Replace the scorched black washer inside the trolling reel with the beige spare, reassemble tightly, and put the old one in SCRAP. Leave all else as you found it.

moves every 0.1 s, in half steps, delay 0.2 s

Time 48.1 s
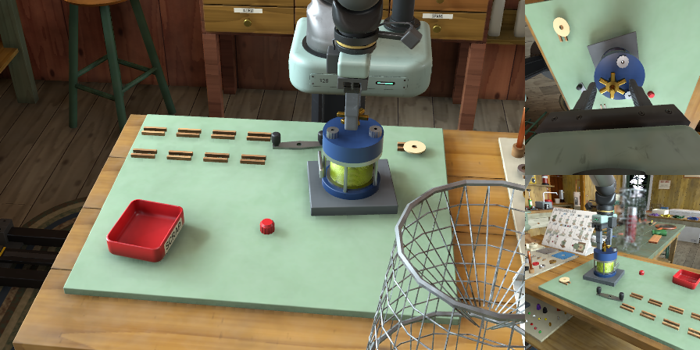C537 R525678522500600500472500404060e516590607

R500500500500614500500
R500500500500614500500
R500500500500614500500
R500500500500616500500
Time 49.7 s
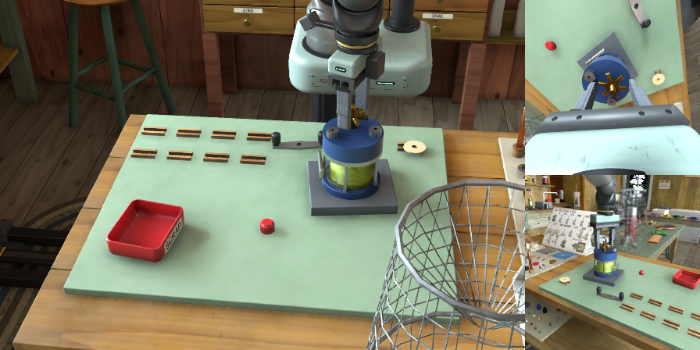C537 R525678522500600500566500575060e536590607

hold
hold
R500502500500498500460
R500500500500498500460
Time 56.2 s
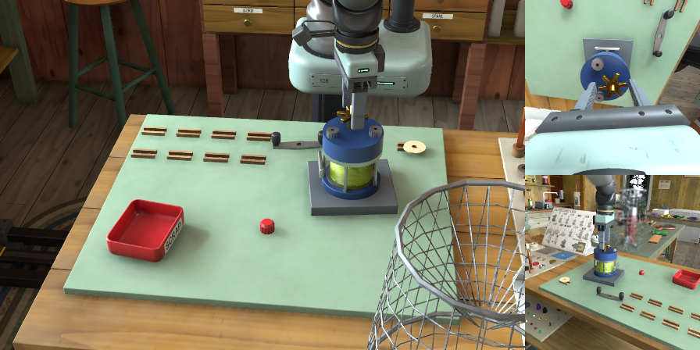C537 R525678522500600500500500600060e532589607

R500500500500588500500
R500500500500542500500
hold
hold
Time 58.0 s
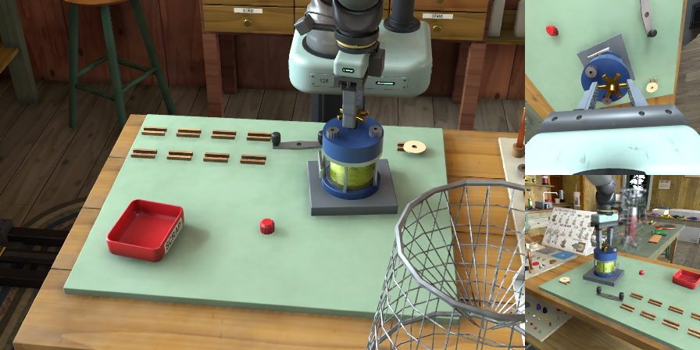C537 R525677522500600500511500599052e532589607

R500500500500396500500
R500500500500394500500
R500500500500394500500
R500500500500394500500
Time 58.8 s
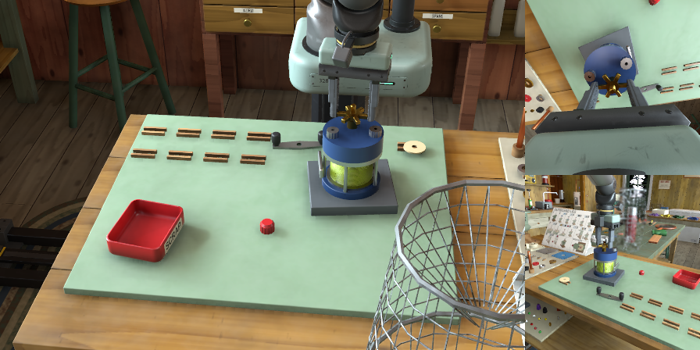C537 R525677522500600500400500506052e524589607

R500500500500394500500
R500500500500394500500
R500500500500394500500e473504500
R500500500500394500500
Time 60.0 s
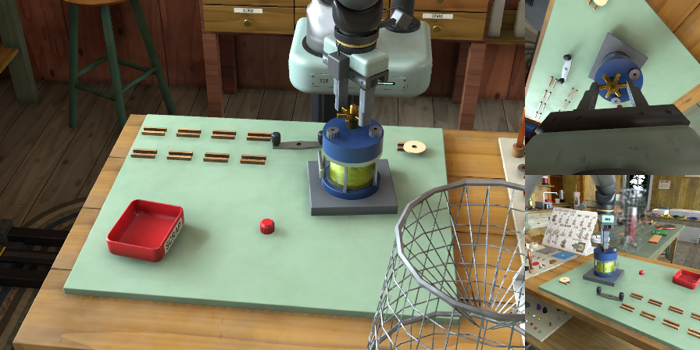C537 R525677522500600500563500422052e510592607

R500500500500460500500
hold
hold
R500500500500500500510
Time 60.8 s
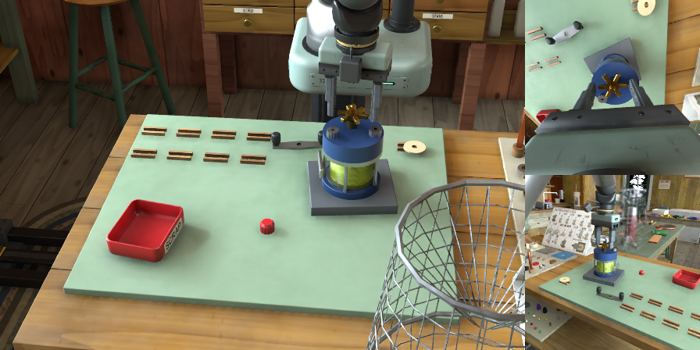C537 R525677522500600500595500469060e506593607

R500500500500550500500
R500500500500592500500
R500500500500610500500
R500500500500612500500
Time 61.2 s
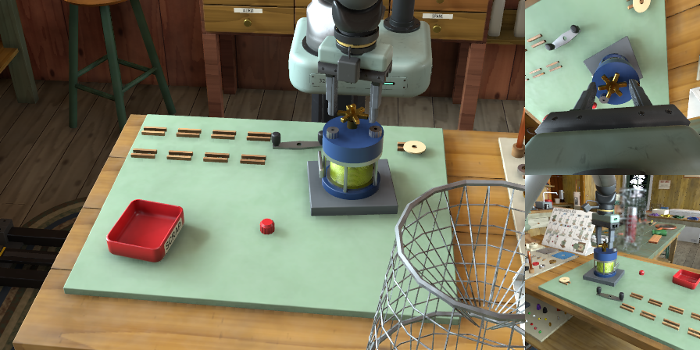C537 R525677522500600500589500454060e507593607

R500500500500614500500
R500500500500614500500
R500500500500614500500
R500500500500614500500
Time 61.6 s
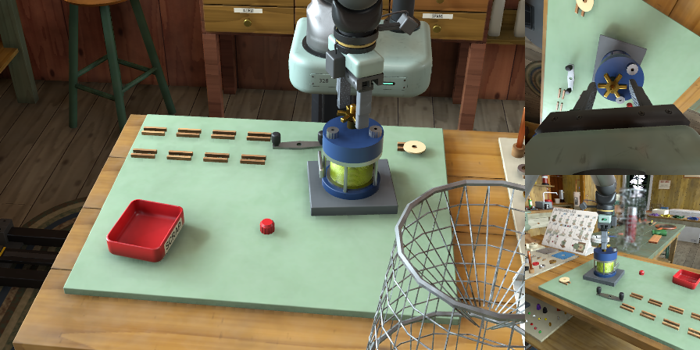C537 R525677522500600500524500403060e513591607

R500500500500614500500
R500500500500616500500
R500500500500614500500
R500500500500614500500
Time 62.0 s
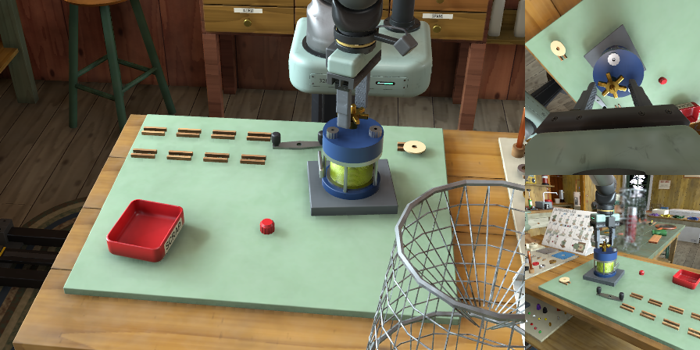C537 R525677522500600500432500427060e520590608

R500500500500614500500
R502500499500614500500
R500500500500614500500
R500500500500614500500
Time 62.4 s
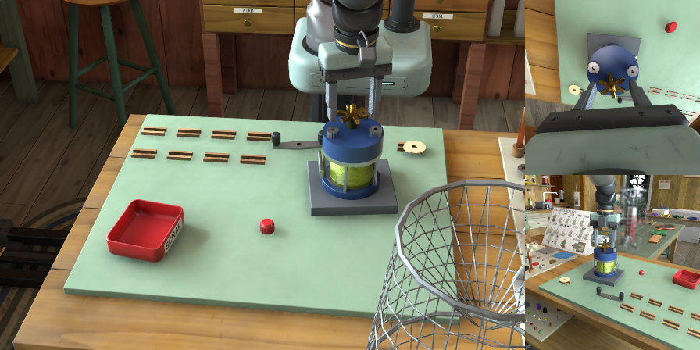C537 R525677522500600500400500494060e524589608

R501500502500614500500
R500500500499614498500
R500500500499614498500
R500500500500614500500e512500499
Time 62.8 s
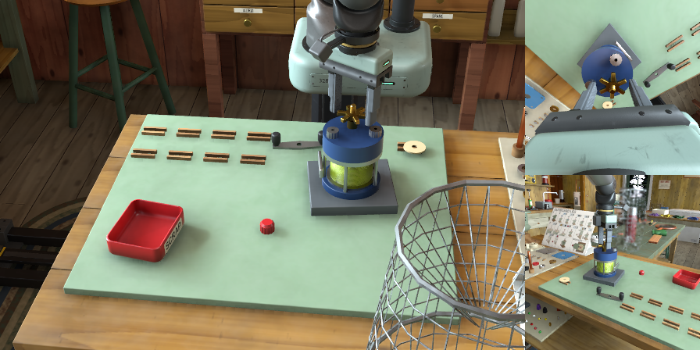C537 R525677522500600500439500579060e530589607

R500500500500614500500
R498500501500616500500
R503500500500614500500
R502500499500606500500
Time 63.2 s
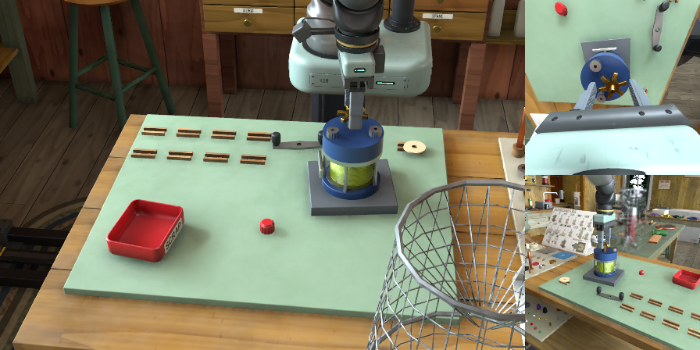C537 R525677522500600500511500599060e532589607

R500500500500566500500
R500500500500522500500
hold
hold
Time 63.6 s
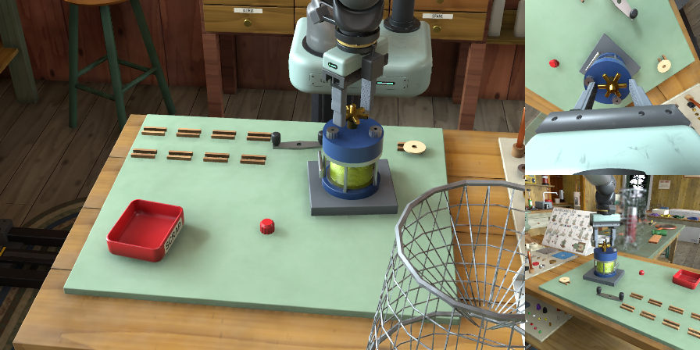C537 R525677522500600500574500567060e536589607

R500500500500500500460
R500500500500500500460
R500500500500500500460
R500500500500500500490
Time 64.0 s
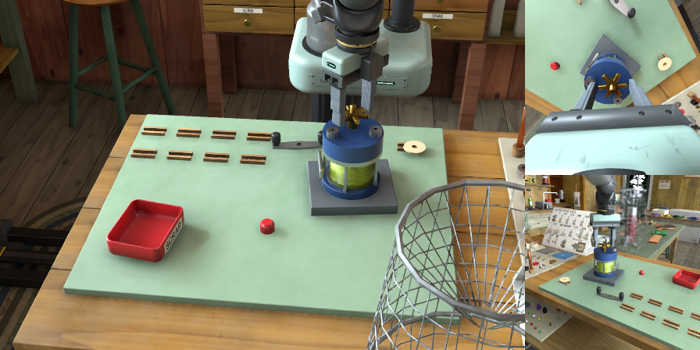C537 R525677522500600500575500566052e536589607

R500500500500476500490
R500500500500434500490
R500500500500406500500
R500500500500398500500
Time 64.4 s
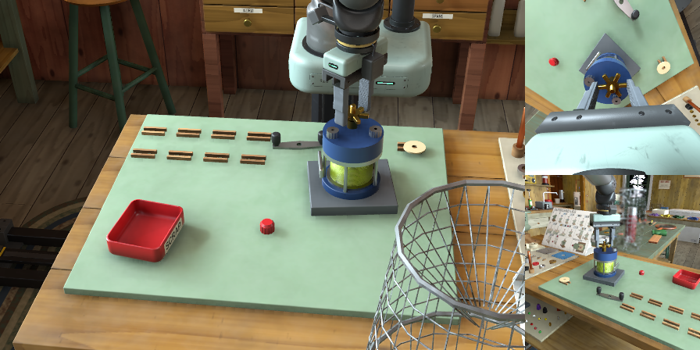C537 R525677522500600500558500582052e535589607

R500500500500396500500
R500500500500396500500
R500500500500398500500
R500500500500396500500
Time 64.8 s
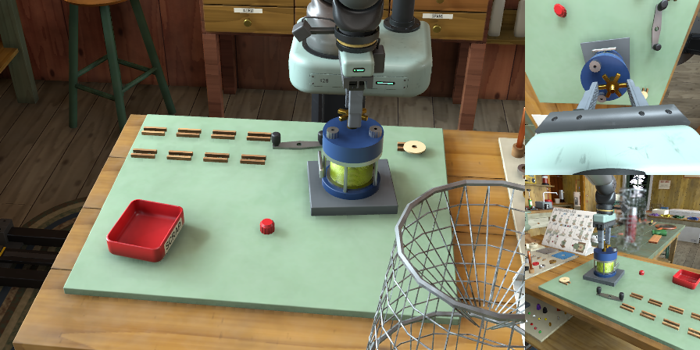C537 R525677522500600500493500600052e532589607

R500500500500396500500
R500500500500396500500
R500498500500396500500
R500498500500396500500
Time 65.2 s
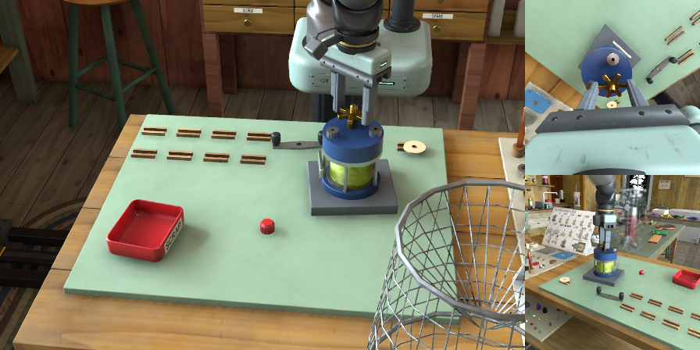C537 R525677522500600500424500565052e528589607

R500498500500396500500
R500498500500396500500
R500498500500398500500
R500498500500398500500
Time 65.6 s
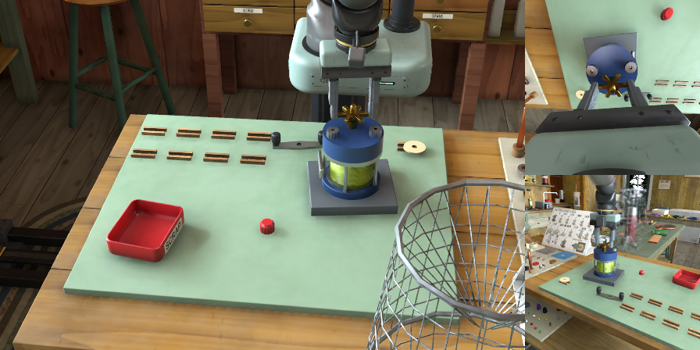C537 R525677522500600500400500491052e524589608

R500498500498396501500
R500498500498396501500
R500498500500396500500
R500498500498396501500
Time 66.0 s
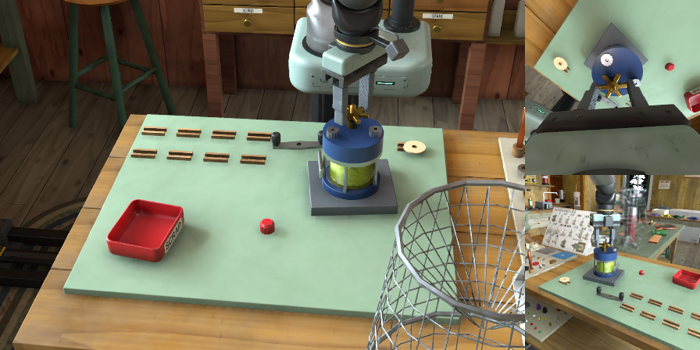C537 R525677522500600500444500417052e518590607

R500498500498396501500
R500498500498398501500
R500498500498396501500
R500498500500396500500e470508500
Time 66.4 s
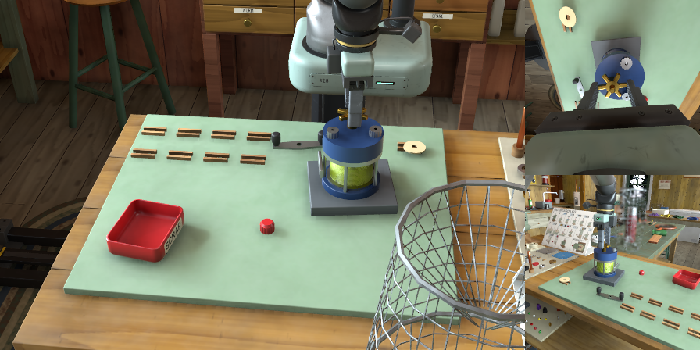C537 R525677522500600500509500400052e515590607

R500498500500398500500
R500498500500398500500
R500496500500414500500
R500494500500444500500
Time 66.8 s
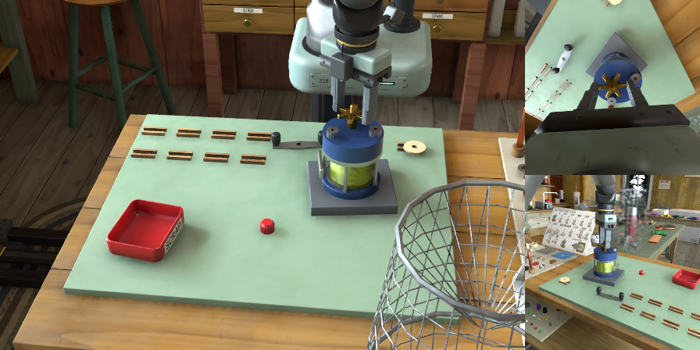C537 R525677522500600500577500436052e509592607

R500494500500472500500
R500494500500490500500
hold
hold
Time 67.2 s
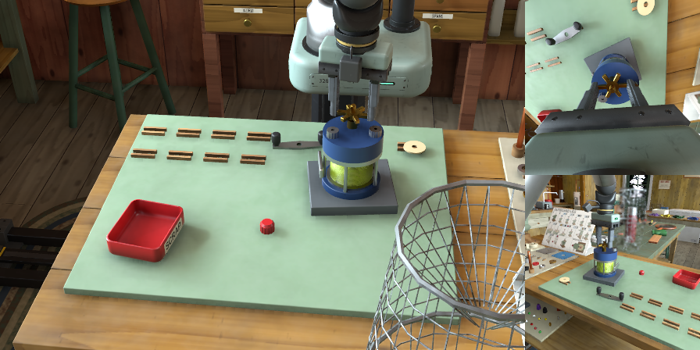C537 R525677522500600500595500469052e506593607

R500494500500500500510
R500494500500500500508
R500496500500500500500
R500502500
R501504502500526500500
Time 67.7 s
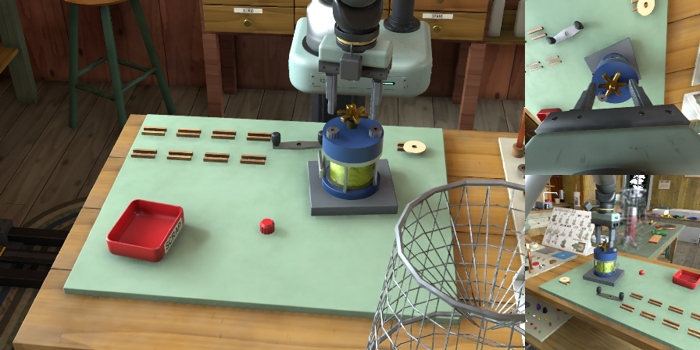C537 R525676522500600500595500469060e506593607

R501506502500572500500
R500504500500604500500
R500502500500614500500
R500500500500614500500
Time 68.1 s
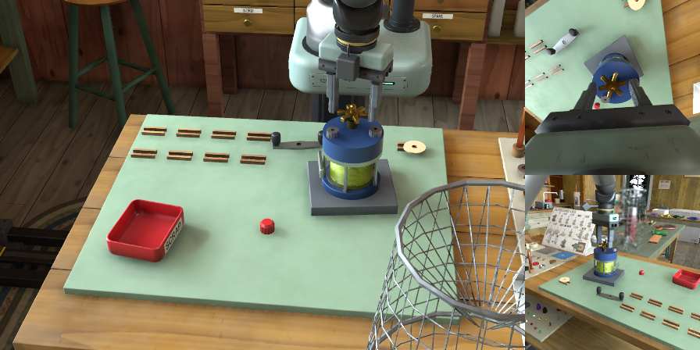C537 R525677522500600500584500446060e508592607

R500500500500614500500
R500500500500614500500
R500500500500614500500
R500500500500614500500
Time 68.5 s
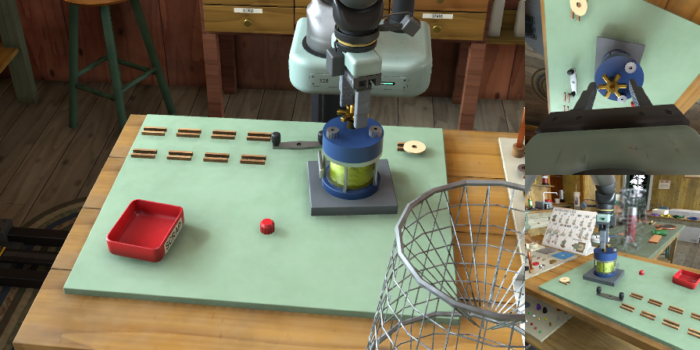C537 R525677522500600500513500401060e514591607

R500500500500614500500
R500500500500614500500
R500500500500614500500
R500500500500614500500
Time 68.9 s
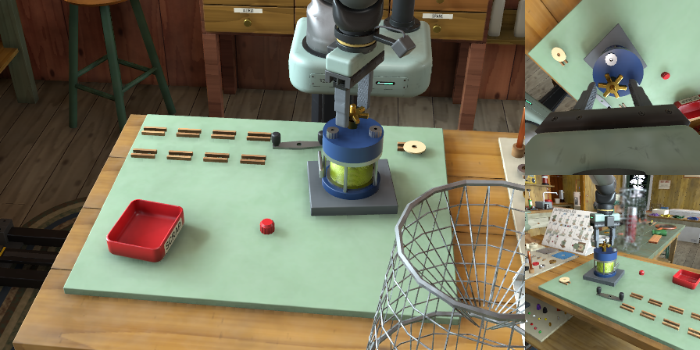C537 R525677522500600500425500434060e521590607

R500500500500616500500
R500500500500616500500
R500500500500614500500
R500500500500614500500
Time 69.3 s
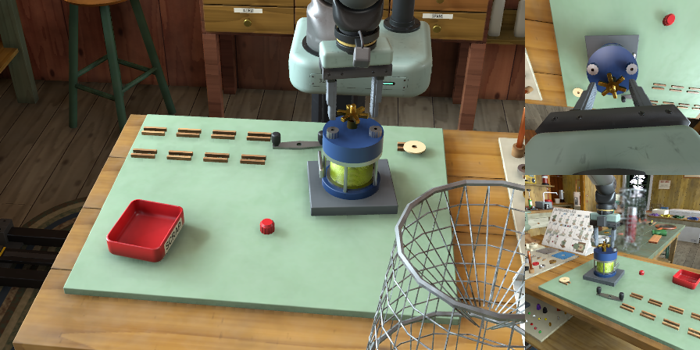C537 R525677522500600500400500505060e524589607

R500500500500614500500
R500500500500614500500
R500500500500614500500
R500500500498614501500
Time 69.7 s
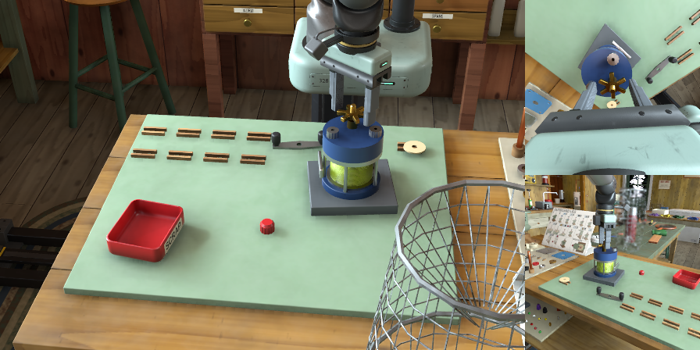C537 R525677522500600500448500586060e530589607

R500500500498614501500
R500500500500614500500
R500500500500614500500
R500500500500588500500
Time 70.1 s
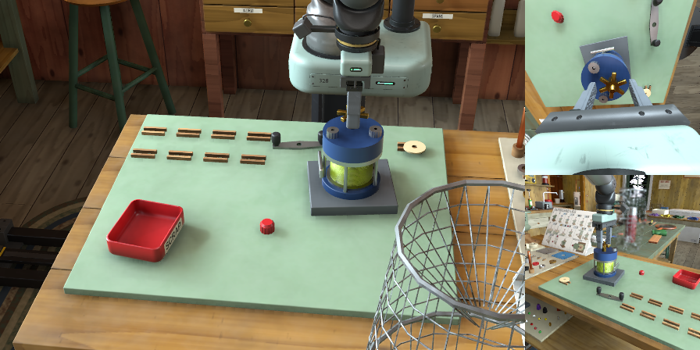C537 R525677522500600500522500598060e534589607

R500500500500542500500e498500501
hold
hold
hold
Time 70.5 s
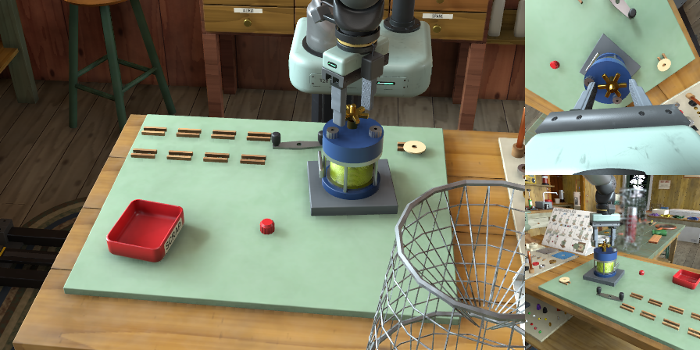C537 R525677522500600500574500567060e536590607

hold
R500500500500500500460
R500500500500500500460
R500500500500500500460
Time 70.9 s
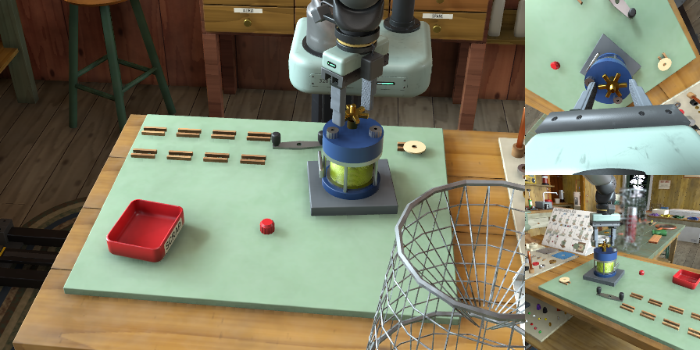C537 R525677522500600500574500567060e536590607

R500500500500500500490
R500500500500492500490
R500500500500456500490
R500500500500418500500
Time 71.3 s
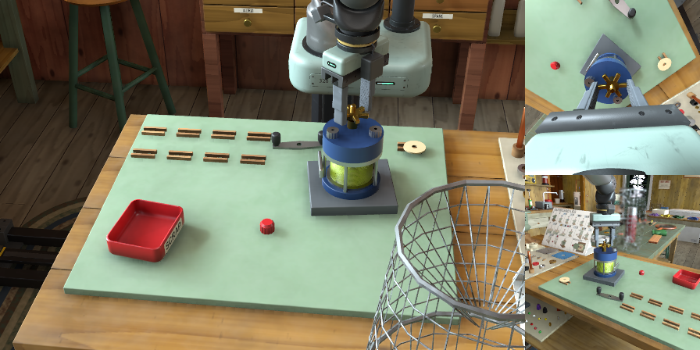C537 R525677522500600500574500567052e536590607

R500500500500400500500
R500500500500396500500
R500500500500396500500
R500500500500398500500
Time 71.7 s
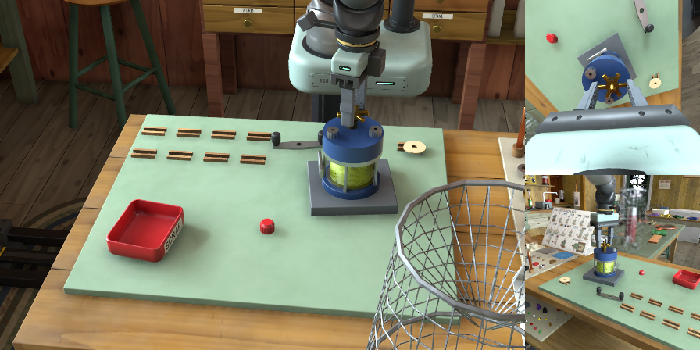C537 R525677522500600500531500595052e533589607

R500500500500396500500
R500498500500396500500
R500498500500398500500
R499498498500398500500
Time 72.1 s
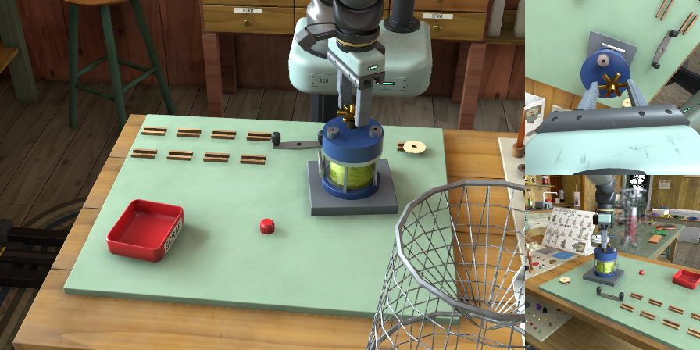C537 R525677522500600500454500589052e529589608

R499498498500396500500
R499498498500396500500
R500498500500396500500
R500498500500396500500
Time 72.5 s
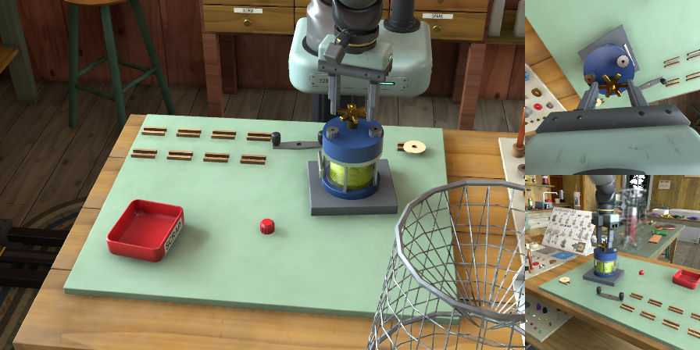C537 R525677522500600500405500530052e525589608

R500498500500396500500
R500498500498396501500
R502498499498398501500
R502498499500398503500
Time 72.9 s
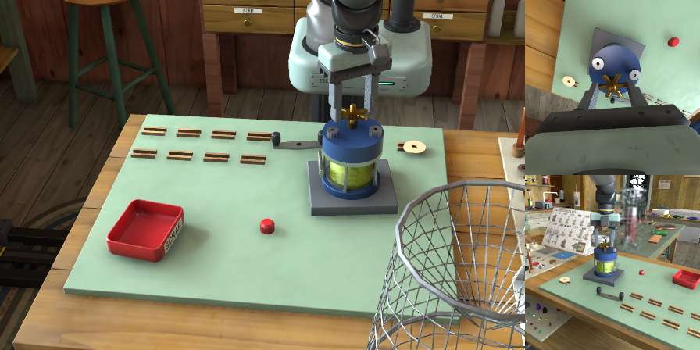C537 R525677522500600500412500453052e521589608

R502498499498396501500
R500500500500396500500
R500500500500396500500
R500500500500398500500
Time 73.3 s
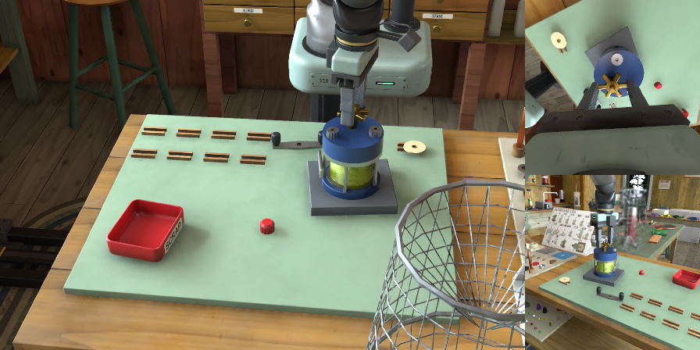C537 R525677522500600500480500402052e516590608

R500500500500398500500
R500500500500396500500
R500498500500396500500
R500498500500402500500e470510497
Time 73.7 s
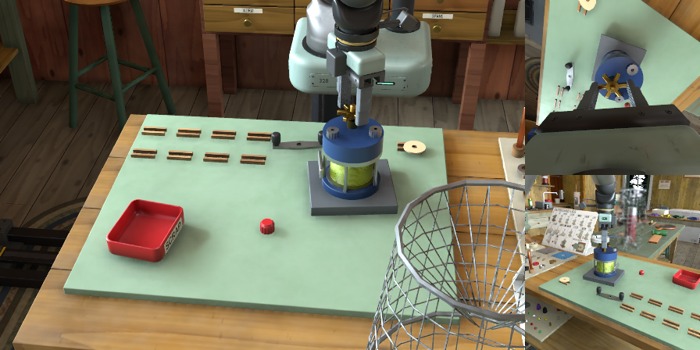C537 R525677522500600500547500412052e512591607

R500498500500430500500
R500498500500460500500
R500496500501482502500
hold
